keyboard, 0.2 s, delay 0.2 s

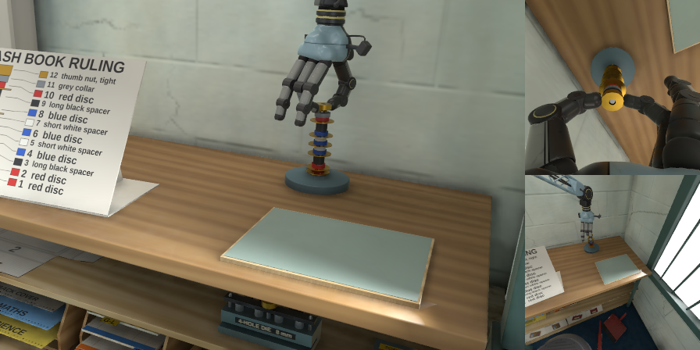R 139 215 1102, 0 100 1, -77 0 -64, 31, tips 0 -29 157, 30 95 176, 0 26 160, -30 95 176. Base. Camera 385, 1 32 95, 100 -5 0

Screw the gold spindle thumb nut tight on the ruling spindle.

> a1 r1 w3 q2 x14 thumb 0 -3 2 middle 0 7 3
